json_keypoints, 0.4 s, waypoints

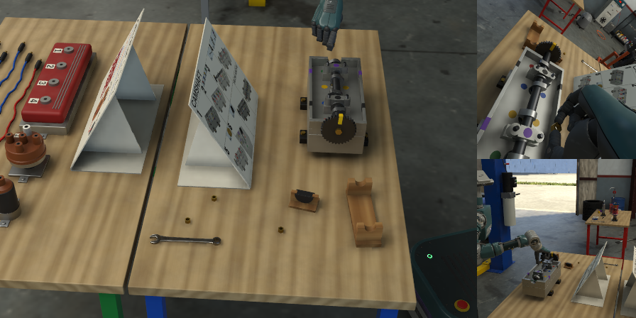R 486 -283 206, 0 0 -100, 53 85 0, 2, tips 17 33 106, 19 57 108, 6 44 64, -10 43 57, -22 41 52. Base. Camera 1231 1380 1308, -21 -74 -64, -96 28 0
{"arm": {"points": [485.1, -282.1, 326.3, 479.7, -292.1, 206.3, 491.5, -273.1, 206.2], "thumb": [17.2, 33.5, 106.5], "index": [18.6, 57.4, 107.9], "middle": [6.5, 44.4, 64.1], "ring": [-10.0, 42.6, 57.1], "little": [-21.8, 41.5, 51.8]}, "base": [0.0, 0.0, 0.000]}

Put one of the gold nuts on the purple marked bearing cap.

{"arm": {"points": [485.5, -282.5, 326.4, 481.3, -292.0, 206.4, 490.2, -273.6, 206.3], "thumb": [17.2, 35.6, 105.4], "index": [19.5, 52.5, 105.2], "middle": [6.5, 44.6, 64.9], "ring": [-10.0, 42.8, 57.1], "little": [-21.5, 41.5, 51.7]}, "base": [-0.1, -0.1, 0.000]}
